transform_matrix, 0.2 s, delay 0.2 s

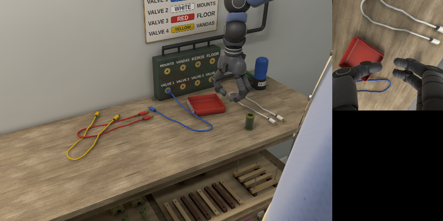R 597 -568 82, 2 -3 -100, -100 8 -2, 25, tips 0 -24 159, 15 23 160, -15 23 160. Camera 99 365 650, 57 -64 -52, -76 -65 -3
matrix: -0.085 -0.996 0.021 0.597 -0.996 0.084 -0.026 -0.568 0.024 -0.023 -0.999 0.082; gripper: 0.025; thumb: 0.000 -0.024 0.159; index: 0.015 0.023 0.160; middle: -0.015 0.023 0.160

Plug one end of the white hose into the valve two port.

matrix: 0.580 -0.814 -0.022 0.523 -0.814 -0.580 -0.017 -0.598 0.001 0.028 -1.000 0.079
